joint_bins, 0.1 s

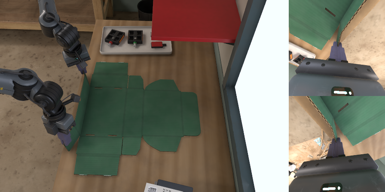R joints -31 10 -19 99 24 -61 105, 211 -240 54, 10 -15 -98, 96 -26 14, 2. L joints -13 18 -62 92 41 -73 146, 166 102 55, 6 17 -98, -86 -49 -14, 2. Torso joints 743. Base. Camera 568 -713 937, -11 63 -77, 99 17 0

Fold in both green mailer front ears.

133 139 118 128 123 130 114 1 138 134 117 129 118 126 116 3 128 128 128 128
